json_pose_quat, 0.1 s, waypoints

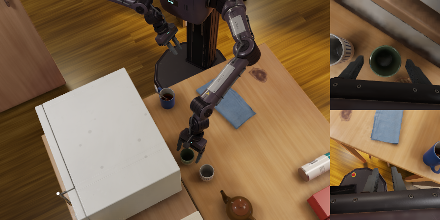R 283 80 891, 2 60 -80, 100 -4 0, 26. L 680 383 787, 38 -2 -92, -5 -100 0, 91. Camera 1174 689 2353, -36 -29 -89, -54 84 -6
{"right": {"position": [0.283, 0.080, 0.891], "rotation": [0.220, -0.683, -0.658, -0.227], "gripper": 0.026}, "left": {"position": [0.680, 0.383, 0.787], "rotation": [0.006, 0.980, -0.025, 0.196], "gripper": 0.091}}

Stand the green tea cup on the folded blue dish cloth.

{"right": {"position": [0.283, 0.081, 0.891], "rotation": [0.219, -0.685, -0.656, -0.231]}, "left": {"position": [0.688, 0.383, 0.766], "rotation": [0.006, 0.980, -0.027, 0.198]}}
